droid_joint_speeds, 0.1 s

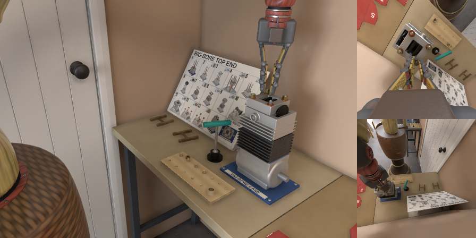R joints 18 35 19 63 0 63 140, 722 -230 284, 0 0 -100, -37 93 0, 12. Torso joints 269. Base. Camera -58 -507 562, 71 54 -44, 61 -79 0

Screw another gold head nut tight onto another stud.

[0.00, 0.02, -0.01, -0.02, 0.00, 0.02, 1.16, 0.83, 0.000, 0.000, 0.000, 0.00]
